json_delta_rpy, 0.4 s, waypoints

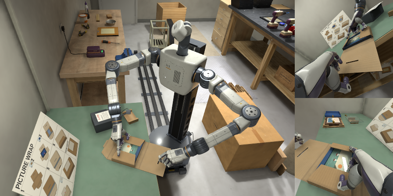R 641 61 900, -23 47 -85, 93 37 -5, 61, tips 15 18 107, 22 143 98, 6 44 75, -10 40 66, -21 39 60. L 580 310 892, 29 -23 -93, -72 59 -37, 30, tips 16 -16 107, 16 -79 108, 6 -43 74, -10 -40 66, -21 -39 60. Camera 1154 628 1900, -59 -49 -64, -66 75 4

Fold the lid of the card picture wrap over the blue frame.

{"right": {"position": {"x": 0.1, "y": -1.3, "z": -4.2}, "rotation": {"roll": -0.3, "pitch": 0.5, "yaw": -0.3}, "thumb": {"thumb_x": -1.6, "thumb_y": -0.7, "thumb_z": 0.0}, "index": {"index_x": -4.0, "index_y": -0.2, "index_z": -0.2}, "middle": {"middle_x": 0.0, "middle_y": 0.0, "middle_z": 0.1}, "ring": {"ring_x": 0.2, "ring_y": 0.0, "ring_z": 0.5}, "little": {"little_x": 0.0, "little_y": 0.2, "little_z": 0.1}}, "left": {"position": {"x": 10.7, "y": -27.1, "z": -17.5}, "rotation": {"roll": -0.9, "pitch": -0.8, "yaw": -0.1}, "grip": 0.31, "thumb": {"thumb_x": -0.4, "thumb_y": 0.5, "thumb_z": -0.5}, "index": {"index_x": -0.5, "index_y": 0.7, "index_z": 0.7}, "middle": {"middle_x": 0.8, "middle_y": 0.0, "middle_z": 0.1}, "ring": {"ring_x": -0.1, "ring_y": 0.0, "ring_z": -0.8}, "little": {"little_x": 0.7, "little_y": 0.4, "little_z": 0.1}}}
